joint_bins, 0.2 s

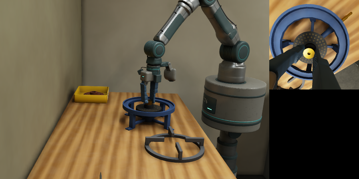R joints -17 40 99 0 41 -93, 575 169 108, 0 0 -100, -94 -35 0, 30. Torso joints 250. Camera 1029 1441 522, -27 -93 -26, -96 27 4

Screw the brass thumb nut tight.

126 128 127 127 128 207 0 128
